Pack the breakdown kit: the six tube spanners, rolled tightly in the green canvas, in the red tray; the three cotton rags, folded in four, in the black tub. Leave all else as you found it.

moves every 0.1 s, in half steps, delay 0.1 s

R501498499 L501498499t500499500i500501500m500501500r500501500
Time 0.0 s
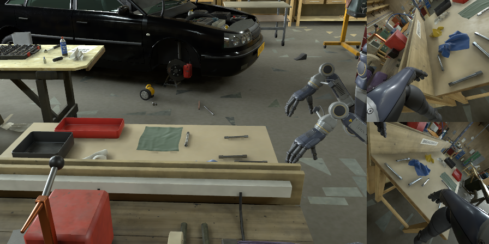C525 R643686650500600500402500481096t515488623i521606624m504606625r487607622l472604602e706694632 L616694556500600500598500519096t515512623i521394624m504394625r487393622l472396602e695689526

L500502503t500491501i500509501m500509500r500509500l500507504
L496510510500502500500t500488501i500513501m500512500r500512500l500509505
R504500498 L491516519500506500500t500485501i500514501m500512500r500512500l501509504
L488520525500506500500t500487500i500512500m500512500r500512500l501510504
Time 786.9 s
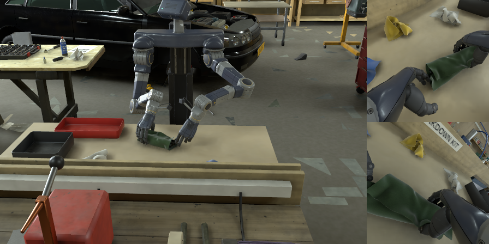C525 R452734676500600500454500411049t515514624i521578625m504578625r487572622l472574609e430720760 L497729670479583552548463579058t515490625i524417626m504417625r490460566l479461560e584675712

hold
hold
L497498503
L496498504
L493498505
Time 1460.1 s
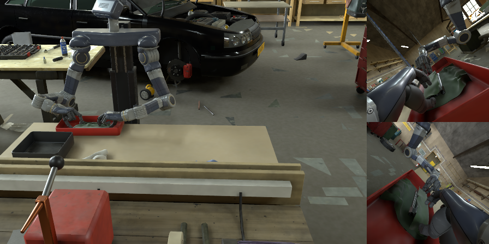C525 R347725709544587479589454499051t515514624i524580626m506580625r490540566l479539559e313717787 L387728707440580504580560495032t515477624i523430625m506429625r490460566l479461560e474716767

hold
hold
hold
hold
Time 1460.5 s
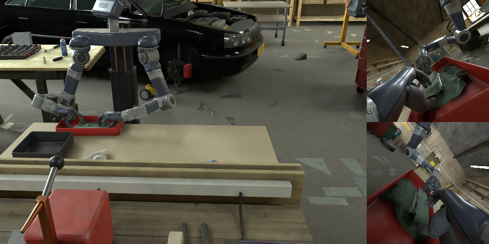C525 R347725709544587479589454499051t515514624i524580626m506580625r490540566l479539559e313717787 L387728707440580504580560495032t515477624i523430625m506429625r490460566l479461560e474716767

hold
hold
hold
hold
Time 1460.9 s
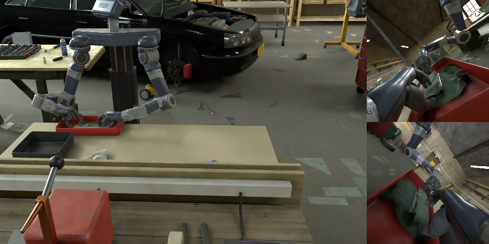C525 R347725709544587479589454499051t515514624i524580626m506580625r490540566l479539559e313717787 L387728707440580504580560495032t515477624i523430625m506429625r490460566l479461560e474716767

hold
hold
hold
hold
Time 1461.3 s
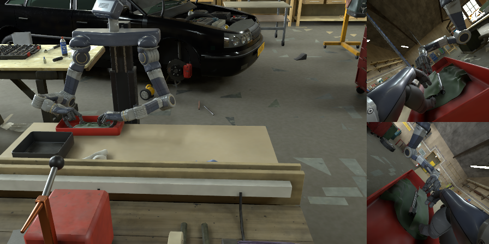C525 R347725709544587479589454499051t515514624i524580626m506580625r490540566l479539559e313717787 L387728707440580504580560495032t515477624i523430625m506429625r490460566l479461560e474716767

hold
hold
hold
Lt500498500i500502500m500503500
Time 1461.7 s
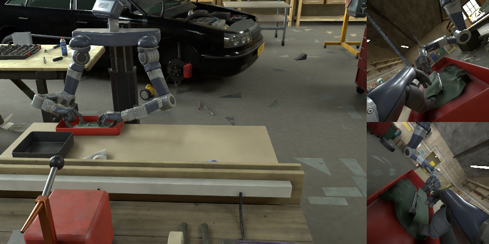C525 R347725709544587479589454499051t515514624i524580626m506580625r490540566l479539559e313717787 L387728707440580504580560495032t515477624i523430625m506429625r490460566l479461560e474716767

Lt500496500i500505500m500505500
Lt500496500m500505500
Lt500496500i500505500m500505500
Lt500496500i500505500m500505500
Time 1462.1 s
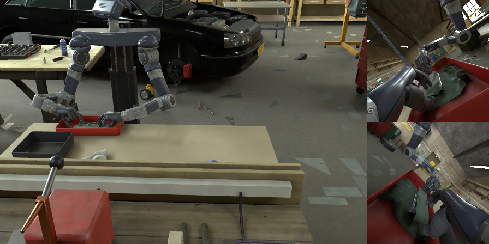C525 R347725709544587479589454499051t515514624i524580626m506580625r490540566l479539559e313717787 L387728707440580504580560495022t515472624i523435625m506435625r490460566l479461560e474716767

Lt500496500i500505500m500505500
Lt500496500i500505500m500505500
Lt500496500i500505500m500505500
Lt500496500i500505500m500505500
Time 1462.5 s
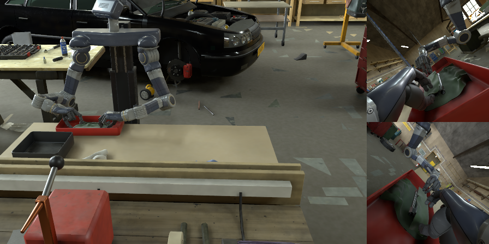C525 R347725709544587479589454499051t515514624i524580626m506580625r490540566l479539559e313717787 L387728707440580504580560495011t515468624i523441626m506441625r490460566l479461560e474716767

Lt500496500i500505500m500505500
Lt499496500i500505500m500505500
Lt499496500i500506500m500506500
Lt500496500i500506500m500506500
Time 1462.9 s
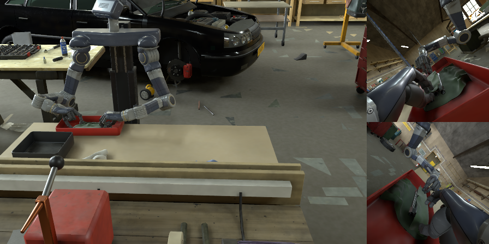C525 R347725709544587479589454499051t515514624i524580626m506580625r490540566l479539559e313717787 L387728707440580504580560495001t515463624i524447626m506448626r490460566l479461560e474716767

Lt500495500i500507498m500506499
Lt500494499
hold
Lt502482494i498506497m499509495r500500498l500500498
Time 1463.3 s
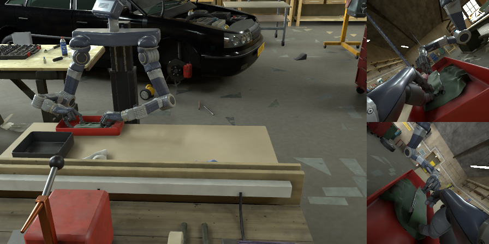C525 R347725709544587479589454499051t515514624i524580626m506580625r490540566l479539559e313717787 L387728707440580504580560495000t515465626i524453625m507450626r490460566l479461560e474716767

Lt503473490i496510496m498513493r500500497l501500497
Lt503469487i495512495m497515492r500500497
L501498501r500500497l501499497
L501496501r500500497
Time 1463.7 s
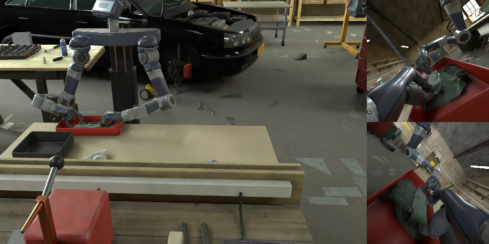C525 R347725709544587479589454499051t515514624i524580626m506580625r490540566l479539559e313717787 L387728707440580504580560495000t515464626i525454624m507451626r490460563l479461556e474716767

Lm497514491r500500497l500500498
L500496503i494510495r500500497l500500498
Ll500500498
Lr500499497l500499498
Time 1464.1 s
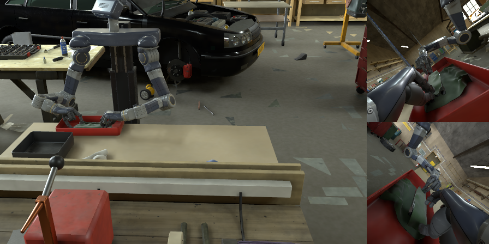C525 R347725709544587479589454499051t515514624i524580626m506580625r490540566l479539559e313717787 L387727707440580504580560495000t515464626i525455624m506455624r490460559l479460553e474716767

L501498501m498510494l500499498
L501496501t503469487
Lr500499499l500499499
hold
